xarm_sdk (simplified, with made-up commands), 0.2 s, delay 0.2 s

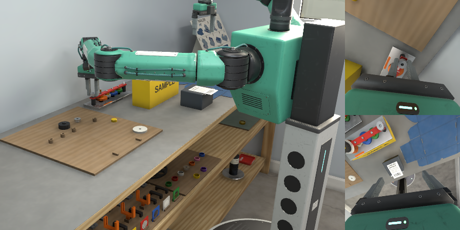R 488 -112 1185, 0 0 -100, 0 -100 0, 110. L 726 335 930, 0 0 -100, 86 51 0, 25. Base. Camera -630 1278 1496, 63 -68 -38, -72 -69 3
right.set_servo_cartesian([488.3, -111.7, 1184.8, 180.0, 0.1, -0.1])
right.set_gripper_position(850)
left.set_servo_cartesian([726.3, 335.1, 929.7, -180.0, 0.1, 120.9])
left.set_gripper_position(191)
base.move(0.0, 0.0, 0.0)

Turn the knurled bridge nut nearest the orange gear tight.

right.set_servo_cartesian([488.5, -111.5, 1184.5, 180.0, 0.1, -0.1])
left.set_servo_cartesian([726.5, 335.5, 929.4, -180.3, 0.3, 81.4])
left.set_gripper_position(0)
base.move(0.1, 0.0, 0.0)
